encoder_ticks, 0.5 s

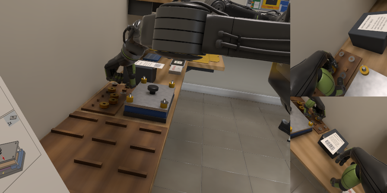R joints 120 96 -110 127 82 -65 18, 384 -365 113, 0 0 -100, 97 26 0, 43, tips 15 18 125, 24 75 126, 6 76 125, -10 40 66, -22 39 60. L joints 91 9 -100 79 71 -47 52, 543 -107 33, -9 -14 -99, -86 51 0, 16, tips 17 -25 106, 17 -69 108, 6 -44 74, -10 -40 66, -21 -39 60. Torso joints 334. Base. Camera 330 717 327, 15 -92 -35, -98 -20 10
3416,3146,796,3493,2983,1313,2254,43,15,18,125,24,75,126,6,76,125,-10,40,66,-22,39,60,3083,2156,906,2950,2856,1510,2641,16,17,-25,106,17,-69,108,6,-44,74,-10,-40,66,-21,-39,60,334,0,0,2048

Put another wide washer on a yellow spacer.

3416,3146,796,3492,2984,1313,2253,42,15,18,125,24,76,125,6,76,125,-10,40,66,-21,39,60,3071,2139,887,2935,2841,1520,2590,16,17,-25,106,17,-69,108,6,-44,74,-10,-41,66,-21,-39,60,334,0,0,2048
